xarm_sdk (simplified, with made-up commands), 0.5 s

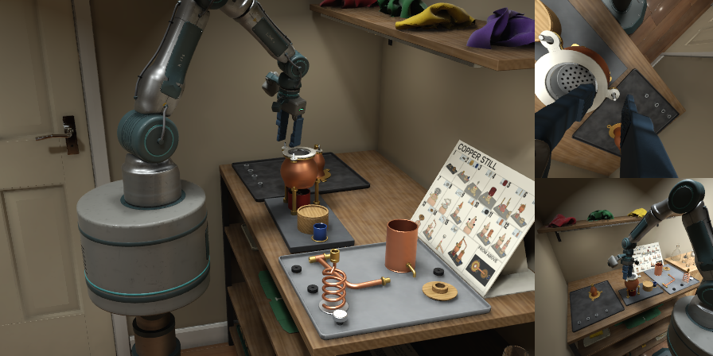R 466 245 239, -8 21 -98, -46 86 22, 45. Base. Camera -52 -1567 825, 23 90 -36, 97 -26 -2
arm.set_servo_cartesian([465.5, 245.2, 238.6, 167.3, 1.4, -152.4])
arm.set_gripper_position(425)
base.move(0.0, 0.0, 0.0)

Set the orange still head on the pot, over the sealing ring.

arm.set_servo_cartesian([521.9, 325.8, 244.9, 169.1, 6.1, -148.9])
arm.set_gripper_position(718)
base.move(0.0, -0.1, 0.0)
